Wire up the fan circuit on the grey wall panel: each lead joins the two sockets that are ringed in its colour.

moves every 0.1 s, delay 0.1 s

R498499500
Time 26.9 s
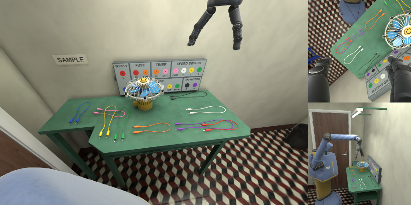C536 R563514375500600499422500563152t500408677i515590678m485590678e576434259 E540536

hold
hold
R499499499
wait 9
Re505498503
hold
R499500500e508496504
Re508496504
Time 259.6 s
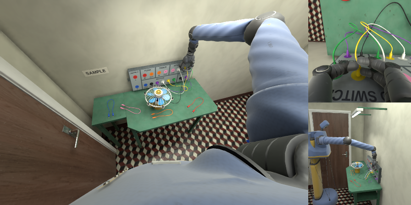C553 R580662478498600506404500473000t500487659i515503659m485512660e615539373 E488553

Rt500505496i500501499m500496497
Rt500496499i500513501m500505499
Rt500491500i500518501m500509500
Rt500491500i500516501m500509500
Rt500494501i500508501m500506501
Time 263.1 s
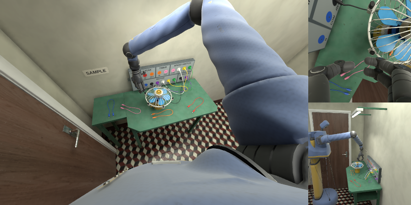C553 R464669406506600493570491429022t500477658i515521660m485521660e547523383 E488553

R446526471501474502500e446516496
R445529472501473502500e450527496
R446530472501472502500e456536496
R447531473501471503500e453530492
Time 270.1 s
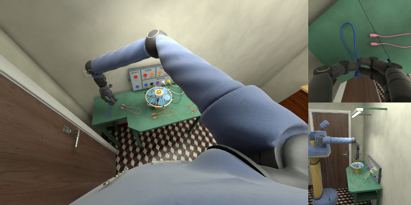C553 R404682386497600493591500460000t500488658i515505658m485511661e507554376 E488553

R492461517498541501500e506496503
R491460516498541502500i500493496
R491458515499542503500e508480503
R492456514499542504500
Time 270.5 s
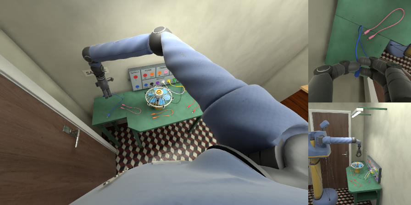C553 R400665393490599494552500414000t500489658i515505658m485511661e512552378 E488553

R493452513499541505500
R493450512500541506500
R493446511501541507500
R494444509502541508500
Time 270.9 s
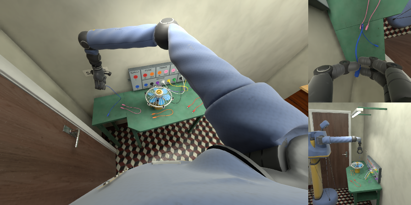C553 R397645400482598502493500400000t500489658i515505659m485511661e518545380 E488553

R494440507504540509500e509477501
R495438506506539509500e502469498
R494440504507536508500e495454493
R494448502506531507500e487440487
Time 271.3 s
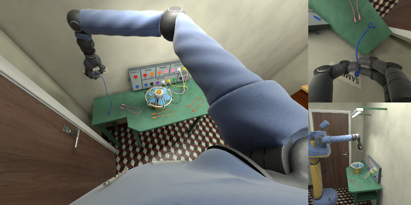C553 R394617404475594523433500426000t500489658i515505658m485511661e522529380 E488553

R495459501505524504500e486443484
R498471501504517503500e487459486
R503481503503511501500e493469489
R509488506502506500500e500474492
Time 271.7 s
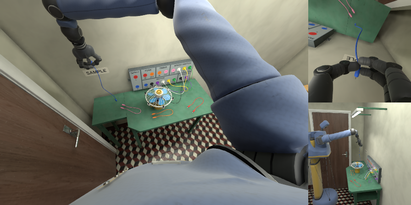C553 R393602406478591536414500449000t500489658i515505658m485511661e519512375 E488553

R515494508501503500500t500509495i500495497m500489494e510486498
R521498509t500505497i500498499m500492496e520497504
R525499511e525502507
R528499512e527501507
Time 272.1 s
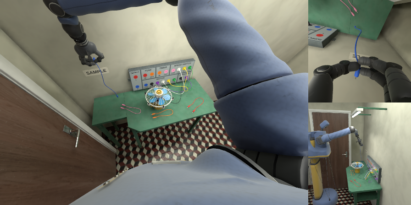C553 R400600411480590539411500455000t500488658i515505659m485511661e526504374 E488553

R529499513m500492496
R529499513
R529499513
R529499513
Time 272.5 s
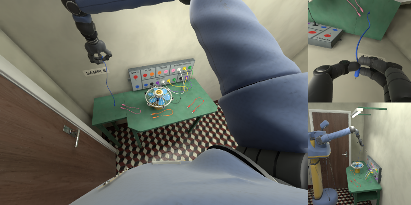C553 R413600417480590539411500455000t500488658i515506659m485511661e538504377 E488553

R530499514
R530499514e528501503
R526498512
R522500509
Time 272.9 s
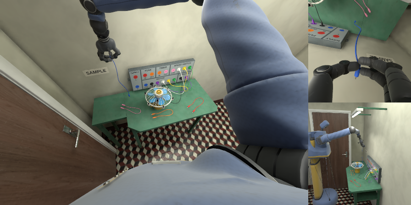C553 R426600424480590539411500455000t500488658i515506659m485511661e550504378 E488553

R517510507
R512521505
R507528503
R504531501e503520506
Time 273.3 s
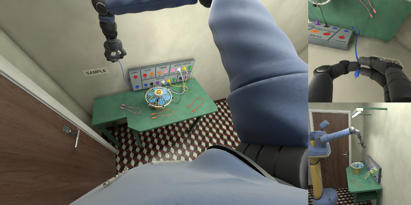C553 R432606427480590539411500455000t500488658i515506659m485511661e555509380 E488553

R502530499e501518505
R500525498e500518505
R499514498e500512503
hold
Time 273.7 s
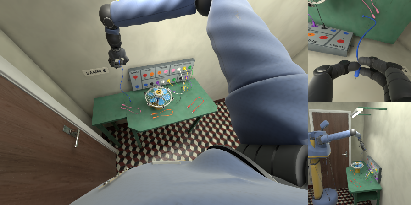C553 R433617428481590539411500455000t500488658i515506659m485511661e555514382 E488553

hold
hold
hold
hold
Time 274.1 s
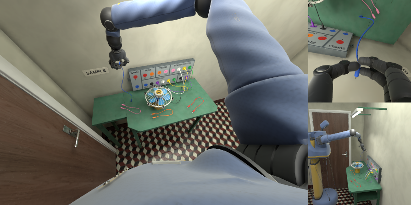C553 R433618428480590539411500455000t500488658i515506659m485511661e555515382 E488553

R498499499
hold
hold
hold
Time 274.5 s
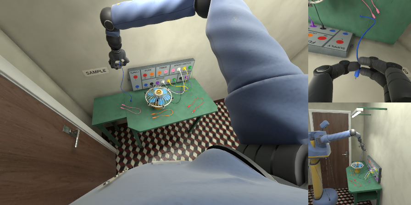C553 R433618428480590539411500455000t500488658i515506659m485511661e555515382 E488553

R499498498
R500499498
R505505494499500499500
R513513490497500498500
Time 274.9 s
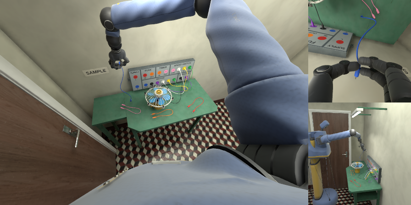C553 R433618428480590539411500455000t500488658i515506659m485511661e555515382 E488553

R524523485494500498500
R532531482493500497500
R539540485492500496500t500506497i500497498e523521504
R543546491491500495500e522524504
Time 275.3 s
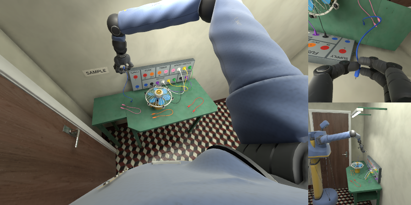C553 R445630421484594531411500455000t500488658i515506659m485511661e564522384 E488553

R543549501492500495500t500507496m500491495e521529504
R542551512493500496500m500491496e521531503
R540550518494500497500t500506497i500498499m500492496e518530502
R540549521495500497500i500497499e517529501
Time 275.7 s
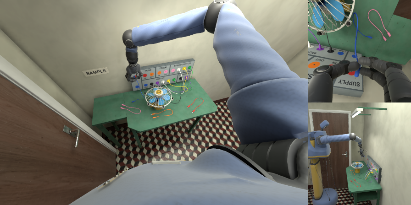C553 R461649423490597521411500455000t500488658i515505659m485511661e571531385 E488553

R540549521495500497500t500507496i500496498m500490495e514530501
R540549521496500497500t500509495i500495497m500489494e511532501
R538548521497500498500t500510494i500494496m500488494e511531500
R537547520498500498500t500511493i500493496m500487493e508528500
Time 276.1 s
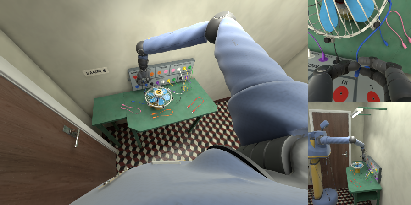C553 R478672433494599514411501455000t500488658i515505659m485511661e577543385 E488553

R532539518498500498500t500513492i500492495
R525529515m500487492
R518521509500501499500
R512514506500501499500t500511493i500493496m500487493
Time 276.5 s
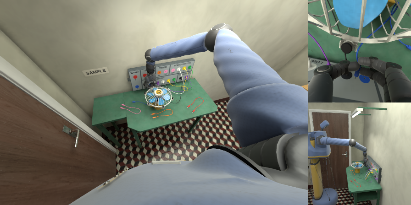C553 R492689441496599510411501454000t500489658i515505659m485511661e580552384 E488553

R507508503t500510494i500494497m500488494
R504506502t500507496i500497498m500491495
R502502501t500506497i500498499m500492496
Ri500497498
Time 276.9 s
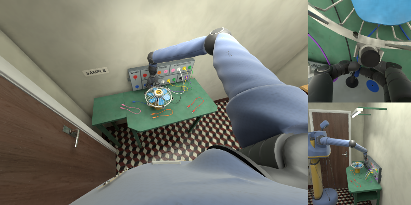C553 R496694443497599510411501455000t500489658i515505659m485511661e581556384 E488553

Rt500508496i500496498m500490495
Rt500509495i500495497m500489494
Rt500510494i500494496m500488494
Rt500511493i500493495m500486493
Rt500512492i500492495m500485492
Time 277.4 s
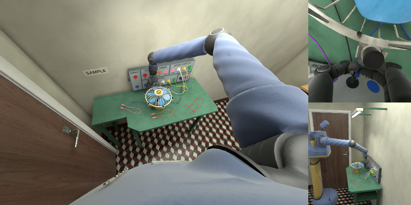C553 R496694443497599510411502455000t500489658i515505659m485511661e581556384 E488553

R495499498
R488499496
R484498495500501500500t500511493m500487493
R483498494500502500500t500508495i500495497m500490494
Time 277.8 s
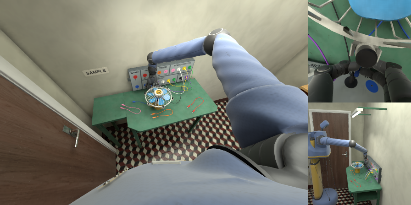C553 R493694443497599510411501455000t500489658i515505659m485511661e578556385 E488553

R483498494t500505497i500498498m500492496e485503502
R483498494500501500500t500503499i500499500m500494498e484502502
R483497495500501500500e484504502
R485498495m500494497e487504501
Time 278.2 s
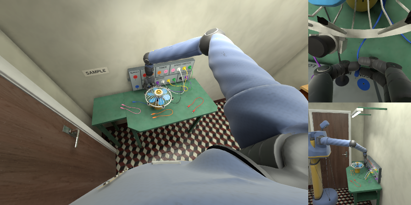C553 R486694441497599510410501457000t500488659i515506660m485511662e573557385 E488553

R489499496500501500500
R492498497
R495498498
hold
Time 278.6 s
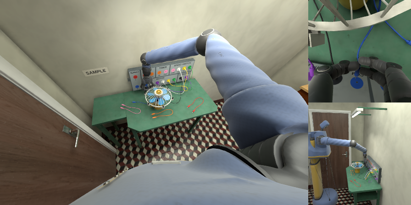C553 R482694440497600510409501458000t500488659i515506660m485511662e570557385 E488553

hold
hold
R498499501501499501500
R497499503502497501500
